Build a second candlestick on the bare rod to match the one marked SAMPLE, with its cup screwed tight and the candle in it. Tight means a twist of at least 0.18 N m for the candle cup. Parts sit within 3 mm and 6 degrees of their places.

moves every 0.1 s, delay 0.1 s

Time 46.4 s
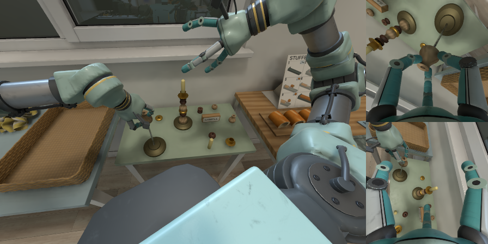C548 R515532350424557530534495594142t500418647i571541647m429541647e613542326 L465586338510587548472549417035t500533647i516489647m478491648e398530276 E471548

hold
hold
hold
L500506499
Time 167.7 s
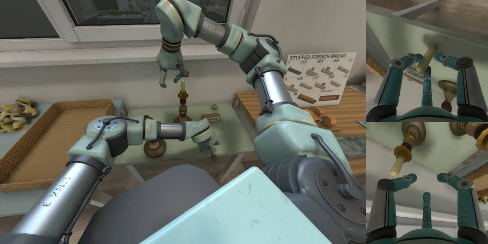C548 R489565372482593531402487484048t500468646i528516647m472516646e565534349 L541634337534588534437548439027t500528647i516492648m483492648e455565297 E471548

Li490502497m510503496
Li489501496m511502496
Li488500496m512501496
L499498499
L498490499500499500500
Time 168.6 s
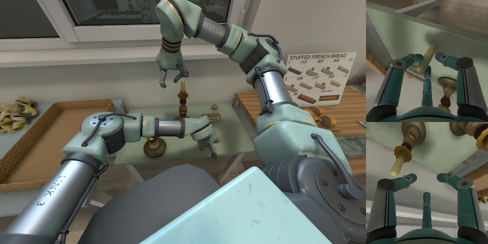C548 R489565372482593531402487484048t500468646i528516647m472516646e565534349 L538626337533588535440548436027t500528647i516492648m484492648e451557298 E471548

L458451498499490501500e464466499
L453453498499489501500
L451455498499488501500
L450456498499488501500
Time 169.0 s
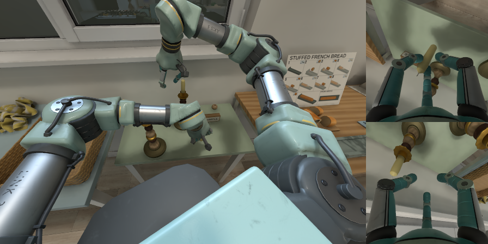C548 R489565372482593531402487484048t500468646i528516647m472516646e565534349 L523609337527588538448547428027t500528647i516492648m484492648e438544297 E471548

L450456498499487500500
L450455498500487500500
L450455498500487500500
L450455498500487501500e465472480
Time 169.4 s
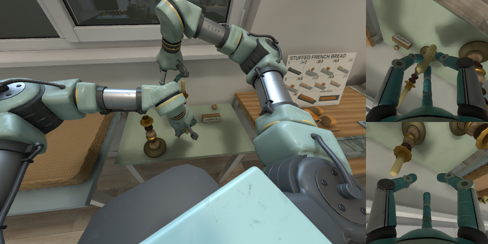C548 R489565372482593531402487484048t500468646i528516647m472516646e565534349 L504593337521589541461546421027t500528647i516492648m484492648e424532291 E471548

L450457498500487500500
L449458499500488500500
L449459499501488500500
L451463498501489500500
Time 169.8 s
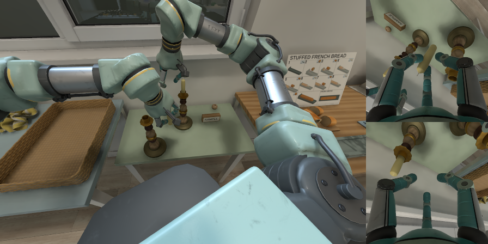C548 R489564372482593531402487484048t500468646i528516647m472516646e565534349 L486578337514589544474546415027t500528647i516492648m484492648e411522282 E471548

L456468498501489500500
L463477498501490500500
L470486499501491500500
R500499499 L480496499501493500500
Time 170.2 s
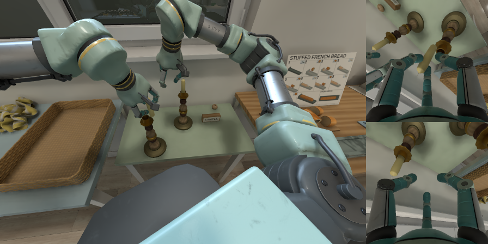C548 R489564372482593531402487484048t500468646i528516647m472516646e565534349 L470567337508588547486548413027t500528647i516492648m484492648e403516275 E471548

L488503499501495500500
hold
L498502498500498500500
hold
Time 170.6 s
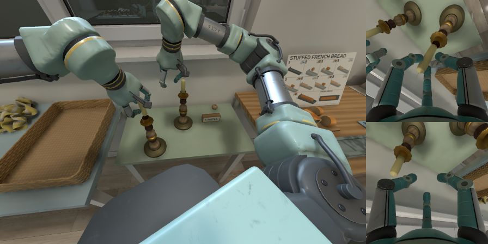C548 R489565372482593531402487484048t500468646i528516647m472516646e565534349 L466568337506588548491548413027t500528647i516492648m484492648e402517273 E471548

hold
hold
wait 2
L500502500499500501500
L500505500498500501500
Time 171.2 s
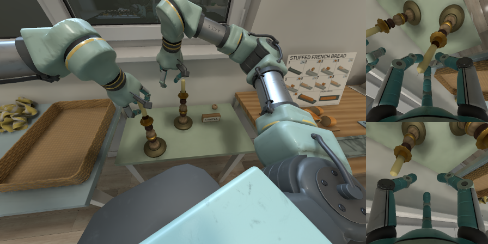C548 R489565372482593531402487484048t500468646i528516647m472516646e565534349 L466568337505588548491548413027t500528647i516492648m484492648e402516274 E471548

L500507500
L500508499
L499507499499500500500
L499506498
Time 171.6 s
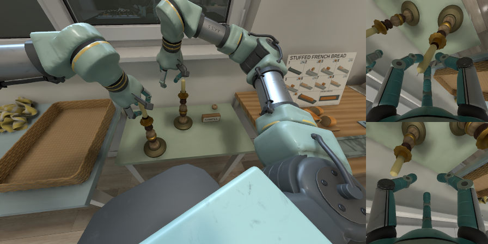C548 R489565372482593531402487484048t500468646i528516647m472516646e565534349 L466571337504589546491546412027t500528647i516492648m484492648e403518275 E471548

L500503499
L500501499
hold
hold
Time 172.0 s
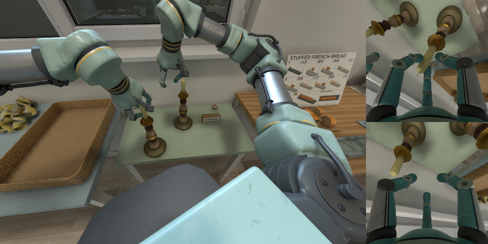C548 R489565372482593531402487484048t500468646i528516647m472516646e565534349 L466573337504589545491546411027t500528647i516492648m484492648e403519275 E471548

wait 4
L500504498
L500509497
L500511497
L499509498
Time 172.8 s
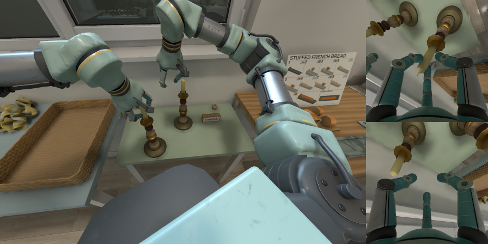C548 R489565372482593531402487484048t500468646i528516647m472516646e565534349 L466575337504589545491546411027t500528647i516492648m484492648e402520276 E471548

hold
hold
hold
Li492501497m509501497
